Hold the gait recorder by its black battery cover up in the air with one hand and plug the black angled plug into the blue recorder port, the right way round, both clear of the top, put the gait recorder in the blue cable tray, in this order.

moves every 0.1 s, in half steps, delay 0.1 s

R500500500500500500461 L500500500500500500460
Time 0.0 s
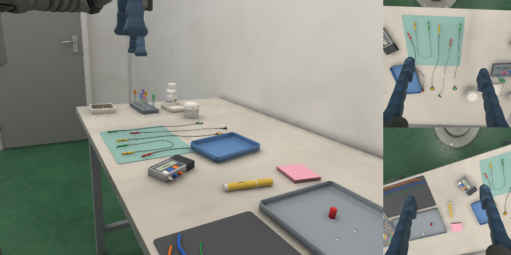C518 R474500375500600500467500594124e469443292 L461513469500600500467500594124e408470530

R501502492500508500500 L510506503498490500460
R504506480500522500500 L527516510496476502460
R505510467500536500500 L541524515496462502500
R507512459500542500500 L550530518494454504460
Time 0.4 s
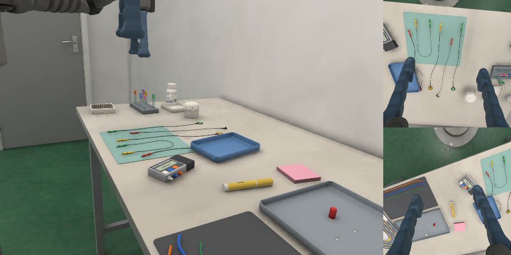C518 R474500373500600500473500596087e468443291 L463515470499600499460501592115e408471530

R507512457500546500500 L552532520494450504460
R507512457500546500500 L552532520494450504477
R509512457500546500500 L554532520494450502500
R509512457500546500500 L554532520494450502500
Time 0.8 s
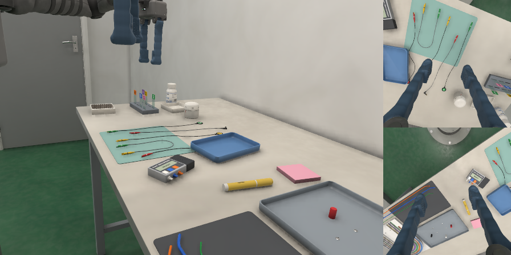C518 R475502367500600500498500600085e466445285 L471520473497600495437502578060e411474529

R507514457500546500500 L554532520494450502500
R507514457500546500500 L554532522494448504500
R507512457500546500500 L554530522494448502500
R509512457498546500500 L554532520494450502500
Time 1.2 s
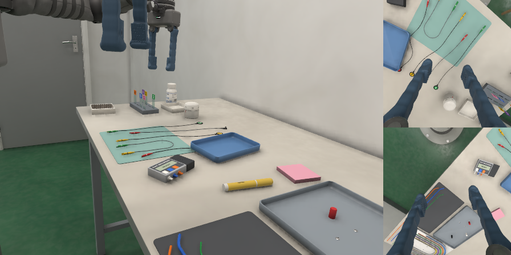C518 R477504360500600501523499597085e463448278 L480525476497600491418503557060e414478528

R509512457498546500500 L554532520496450502500
R507512457500546500500 L554532520496450504500e521532484
R507512457500546500500 L554530520494450504500
R509512457500546500500 L554532520494450502474
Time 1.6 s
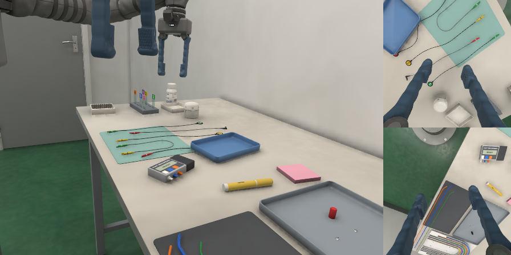C518 R478506353500600500547500588085e460451273 L488530479498599487405502532060e417482526

R509514457500546500500 L554532522494450502500
R507514457500546500500 L554532520494450502500
R506514455500546500500 L556532520494448500500
R507512457498546500500 L556532520494448498500
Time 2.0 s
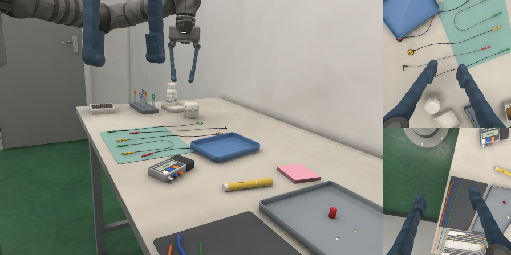C518 R479508346500600501568499573085e456454267 L497535483499599483400500505034e420487523

R507512457498546500500 L556532522496448496500
R507512457498546500500 L556532522496450496500
R508512455500546500500 L556532520496450494500
R508514451500546500500 L556532522496450494500
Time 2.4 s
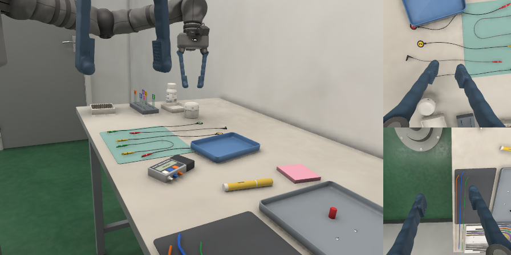C518 R480510339500600500584500554085e452457262 L506540486505598481403501477034e423491520

R510514449500546500500 L556532522496450494500
R510516447500546500500 L556532522494450495500
R510516449500546500500 L556532522494450495500e512536479
R508516449500546500500 L556532522496450494500
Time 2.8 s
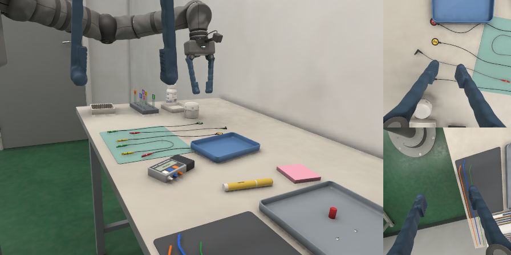C518 R482512331500600500595500531085e447460257 L515545489513597480413502451034e425495518

R510514447498546500500 L556532522496448494500
R510514447498546500500 L556530522496448494500
R510514447500546500500 L556532522496448494500
R508516447500546500500 L556532522496450494500
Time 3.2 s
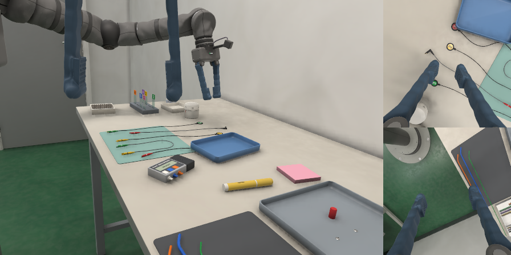C518 R483514324500600500600500509085e442463253 L523549492520596482428502431034e428500514

R508516447500546500500 L556532522496450494500
R508516447498546500500 L554532522496450494500e518514476
R510516447498548498500 L552532522495448492500e518512476
R510516449500546498500 L550534520495448492500e516506481
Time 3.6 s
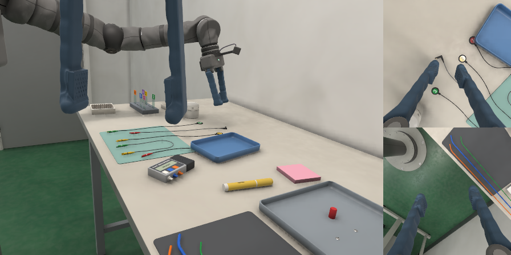C518 R485517315500600500598500480085e436466249 L532555496527595486452501412034e431503509

R510516447500546498500 L541538517495450492500e511510483
R510514447500546500500 L531540512497450492500e503516490
R508514447500546500500 L519546511499450492500e494520496
R508514447500546500500 L510548505499450492500e488522501
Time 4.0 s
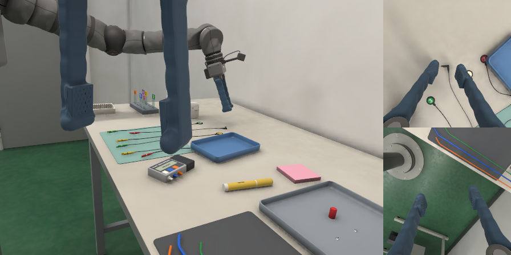C518 R486520306500600500590500456085e431468246 L539561499534594493479500402034e434505506

R507512457498538500500 L504542504500458494500e488516503
L500528502
R503504488
hold
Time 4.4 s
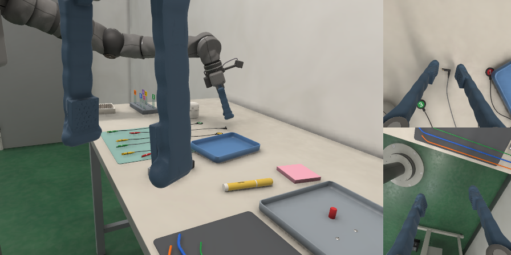C518 R487521300500600500580500439085e427470244 L540567499537593500499500400034e432508506

hold
hold
L500502500
L502514500
L502526498
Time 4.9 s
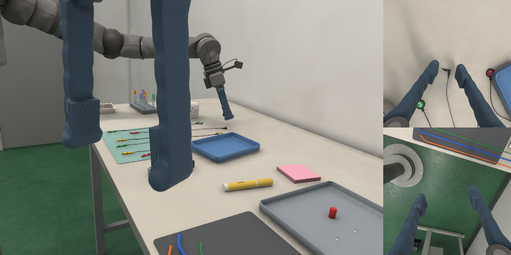C518 R487521300500600500579500439085e427470244 L540567499537593500500500400034e432508506

L504536496500502500500
L502540496
L502538498
L502532498
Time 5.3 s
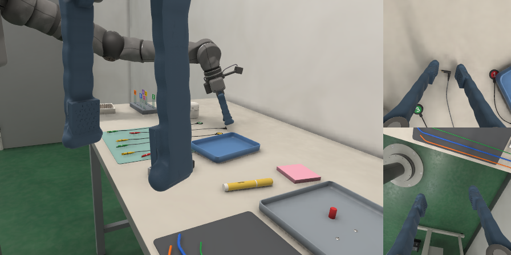C518 R487521300500600500579500439085e427470244 L540573499537593500500500400034e432510505

L502520500
hold
hold
hold
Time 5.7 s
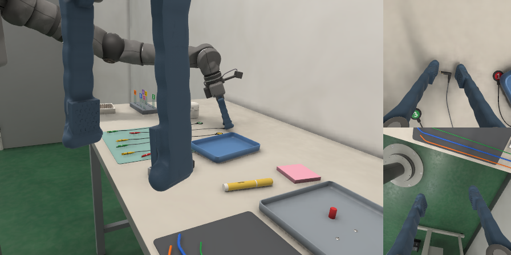C518 R487521300500600500579500439085e427470244 L540576499537593500500500400034e433511504

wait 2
L500502500
L500506500
L500508500
L500508500
L500508500
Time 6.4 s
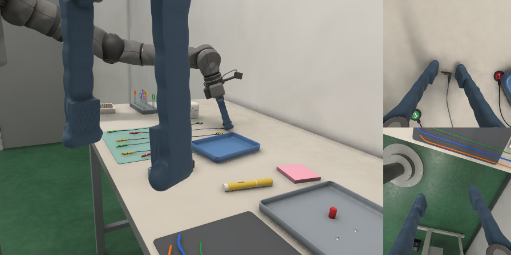C518 R487521300500600500579500439085e427470244 L540577499537593500500500400034e433512503

L500508500
L500510500
L500500500
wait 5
L500502500
L500504500
L500508500500498498500
L500508500500498498490
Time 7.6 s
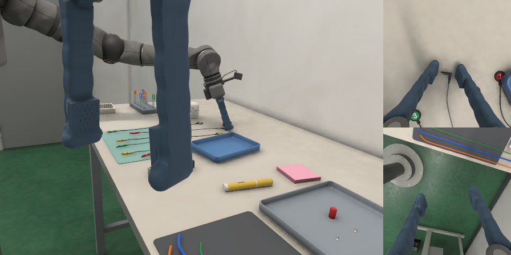C518 R487521300500600500579500439085e427470244 L540577499537593500500500400034e433512503

L500510500500498500490
L500510500500498500490
L500510500500500500490
L500508500500500500492
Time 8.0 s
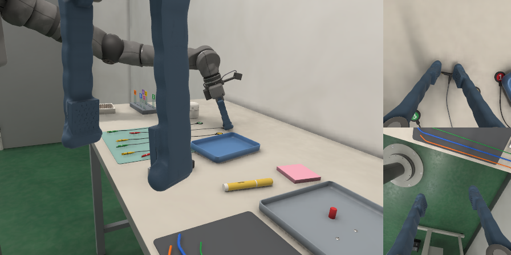C518 R487521300500600500579500439085e427470244 L540577499538592500501500400023e432512503

hold
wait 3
L500508502500500500507
hold
hold
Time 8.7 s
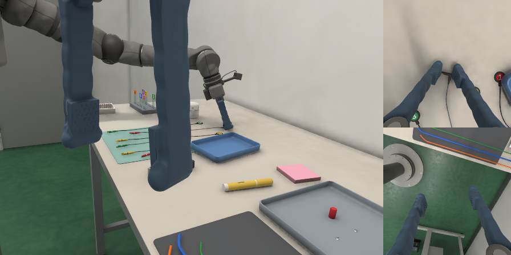C518 R487521300500600500579500439085e427470244 L540577499538592500500500400021e432512503

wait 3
L498500502
L498492502
L498472502500502502500
L500448500500506500500
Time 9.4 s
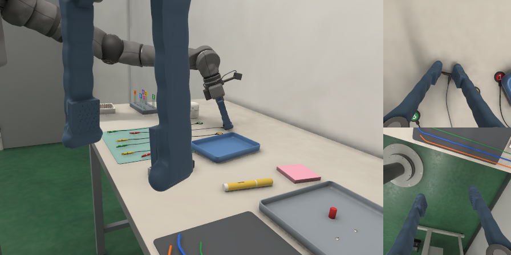C518 R487521300500600500579500439085e427470244 L540577499538592500500500400021e432512504

L500430496500510500500
L495422486498514500500
L483422465498522502500
L467426438500530502500
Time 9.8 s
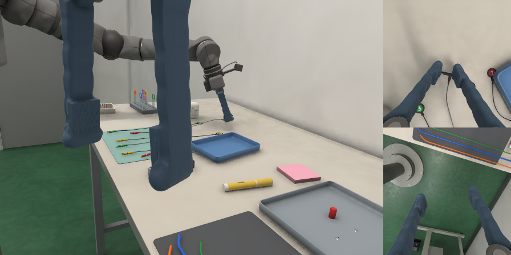C518 R487521300500600500579500439085e427470244 L540568498539592499496500400021e432508507

L455436409500538502500
L443446394500542502500
L438454383498544502500
L436458379498544502500
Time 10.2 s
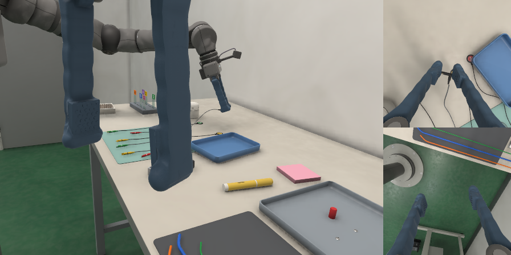C518 R487521300500600500579500439085e427470244 L534557487537592493478501402021e429504511

L436460377498544502500e493496509
L436464377498546500500
L436470373498546500500
L434478373500546502500
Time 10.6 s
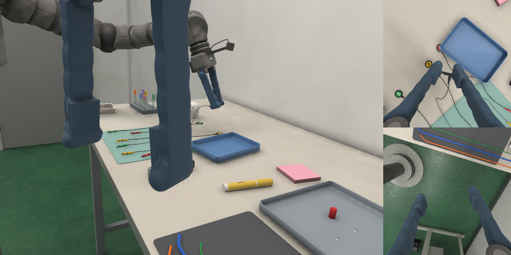C518 R487521300500600500579500439085e427470244 L524550467534592484456501410021e427503513

L433486371500548502500
L431496371500548502500
L434506373498548502500
L434514373498548500500
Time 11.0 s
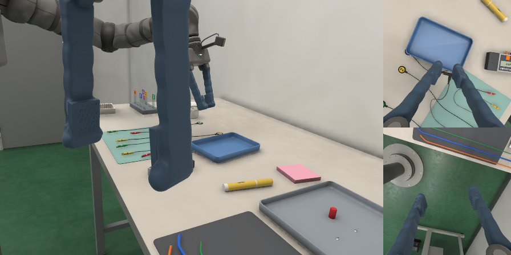C518 R487521300500600500579500439085e427470244 L514548447529593476434501425021e429503512

L434522373498548500500
L434530375500548500500e525528460
L434536377500548500500
L436540379500546502500
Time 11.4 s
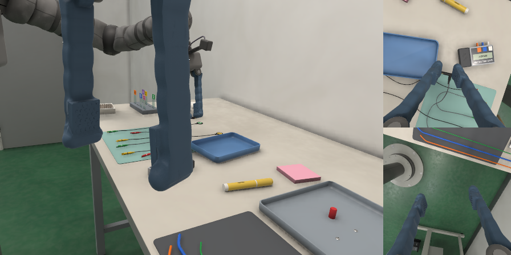C518 R487521300500600500579500439085e427470244 L503551427522593469417501444021e433505507

L436542381498546502500
L436542383498546502500
L441546392500546500500
L448546406500544500500
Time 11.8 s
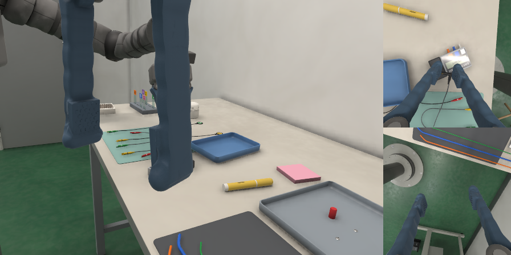C518 R487521300500600499579500439085e427470244 L493557408512593465405500467021e438510499

L465534437500534500500
L481520465
hold
hold
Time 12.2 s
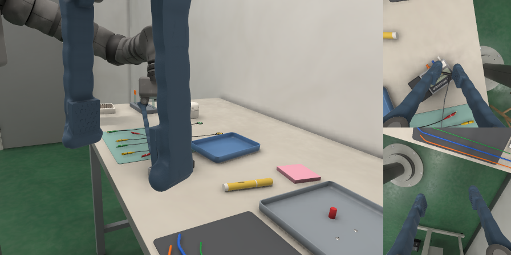C518 R487521300500600499579500439085e427470244 L486563396505593463401500487021e441512492

hold
hold
L500518496498500500500
L501536492
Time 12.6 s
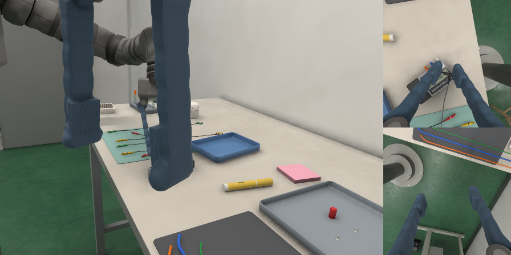C518 R487521300500600500579500439085e427470244 L486564396505593463401500488021e441512491

L499540492498502500500
L502532494
L500524496
L500520498500500500511
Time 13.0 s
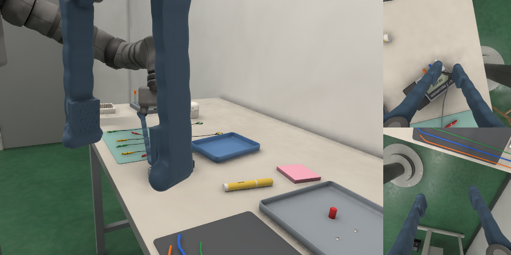C518 R487521300500600500579500439085e427470244 L486569394504592462401500489021e440515490

L500514500
hold
hold
hold
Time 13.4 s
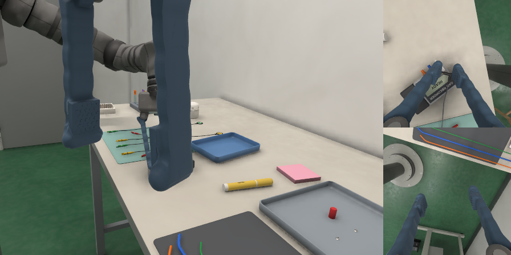C518 R487521300500600500579500439085e427470244 L486571394504592462401500489026e440516490

hold
hold
hold
hold
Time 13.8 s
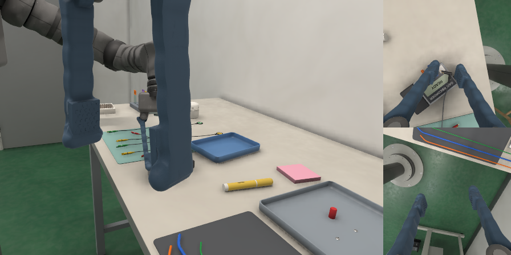C518 R487521300500600500579500439085e427470244 L486571394504592462401500489032e440516490

L500492500
L500486500502498500500
L500486502506486502500e507496493
L498494504512472505500e511496485
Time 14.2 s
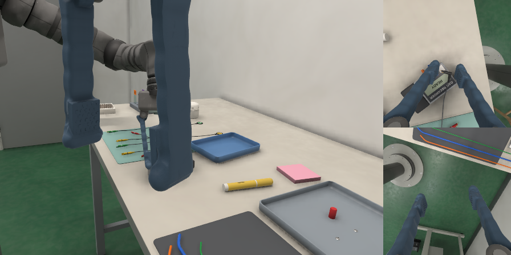C518 R487521300500600500579500439085e427470244 L486570394504593463401500488032e440516490

L498500504519462507500e516494477
L496502504521456508500
L496502506521454508500
L496502506521454508500
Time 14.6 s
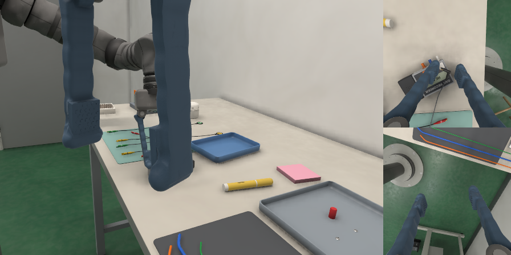C518 R487521300500600500579500439085e427470244 L486570395507596473405498468032e442515487

L496504506523454508500e531468467
L498504506523454510500e535458465
L496502506523454510500e539448465
L497502508523454510500e535452463
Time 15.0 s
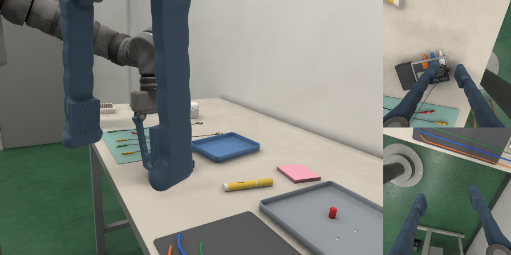C518 R487521300500600499579500439085e427470244 L485570396508599486416499445032e447511482

L496502506523454508500e533456461
L496502506523456506500e533452459
L498508504526466498500e534446453
L498512504529478488500e536438445
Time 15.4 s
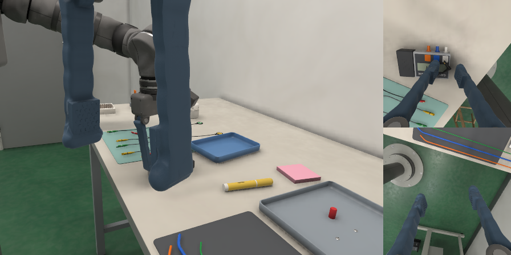C518 R487521300500600499579500439085e427470244 L485571397505600500433503426032e452504476

L500516504534488477500e537430435
L502516504536494473489e534426425
L502512504532498475500e528436429
L502508502525500482500e519450440
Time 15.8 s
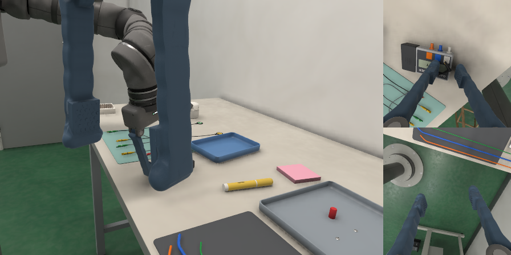C518 R487521300500600499579500439085e427470244 L485573397515597519440524424032e458494467

L500504502517500487500e514462453
L500502500513500489493e509468461
L498500498
L498500498502500498500
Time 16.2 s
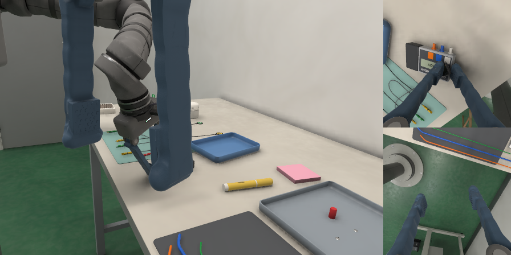C518 R487521300500600499579500439085e427470244 L485574398523593528442537427014e460486458

L498500498498500502500
L498500498494500504497
L498498498487500511496
L500496500478500520500
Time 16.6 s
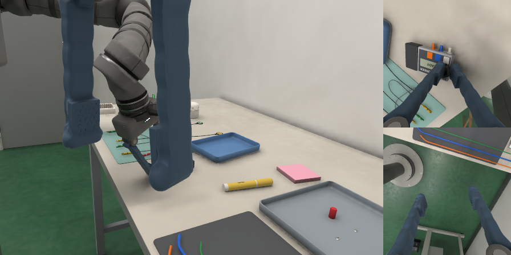C518 R487521300500600500579500439085e427470244 L484574397523594527442535427010e461485457

L500496500470500524503
L502496502466500527500
L502494502464500527500
L504494506466500525500
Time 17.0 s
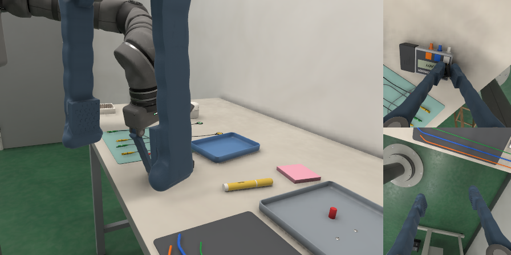C518 R487521300500600500579500439085e427470244 L484574397510599512439516423013e459489466

L504496506475500518500
hold
hold
L500500500496500502487
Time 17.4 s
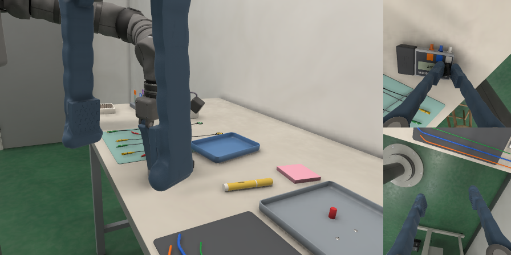C518 R487521300500600500579500439085e427470244 L485573398500600500438500422013e456493475

hold
hold
hold
hold
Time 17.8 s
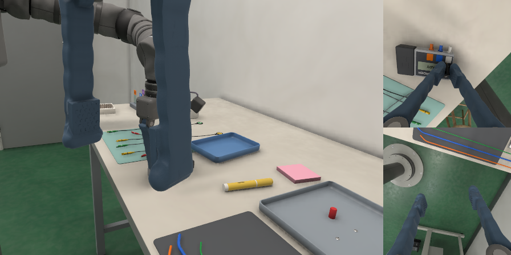C518 R487521300500600500579500439085e427470244 L485573398500600498438499422005e455493476

hold
hold
hold
L500498500
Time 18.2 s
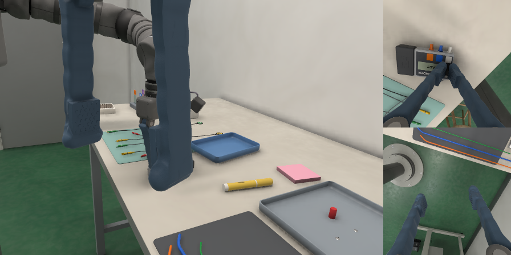C518 R487521300500600500579500439085e427470244 L485573398500600498438499422004e455493476

L502496504502500500500
L507494507
L509496511
L509500511
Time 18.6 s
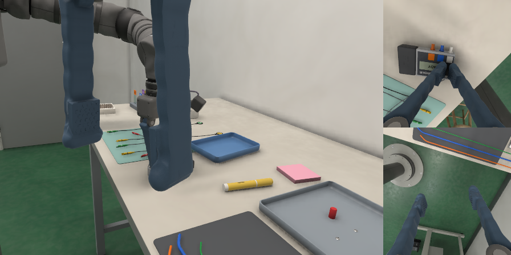C518 R487521300500600500579500439085e427470244 L485572399500600499438499422004e455493476

L507504509
L504506506
L502508502
L502508502
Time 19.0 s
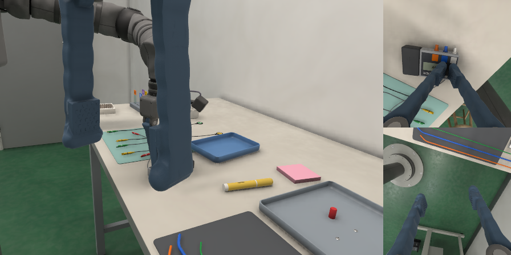C518 R487521300500600500579500439085e427470244 L486573400500600499438499422004e455492476

L500506500
hold
hold
L500500500
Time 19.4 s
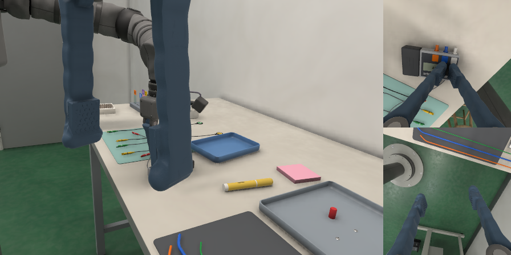C518 R487521300500600500579500439085e427470244 L487573400500600499438499422004e455493476

L500498500502500500510
L500496500502500500504
L500494500
L500494500
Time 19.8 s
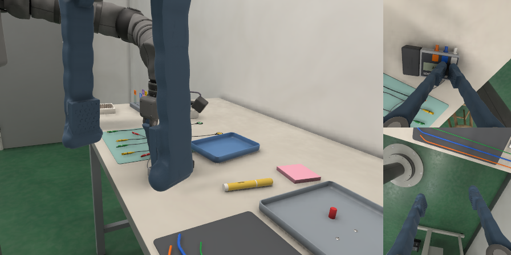C518 R487521300500600500579500439085e427470244 L486573400500600500438500422004e455493476

L500494500
L496496502
L493496507
L489498509
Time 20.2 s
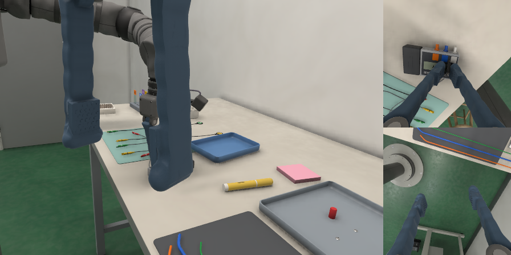C518 R487521300500600500579500439085e427470244 L486572400500600500438500422010e455492476

L489498509
hold
L496500504
L498500502
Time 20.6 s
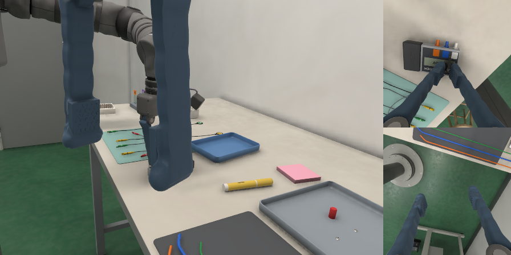C518 R487521300500600500579500439085e427470244 L485572401500600500438500422010e455492478

L498500502500500500490
hold
L500500500
hold
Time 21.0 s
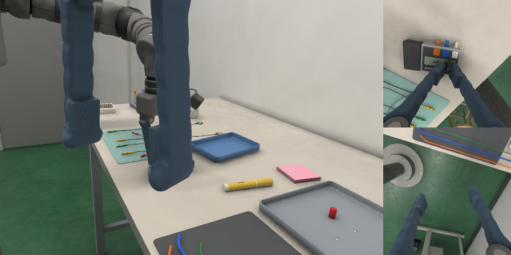C518 R487521300500600500579500439085e427470244 L484572402500600500438500422010e455492478

hold
hold
hold
hold
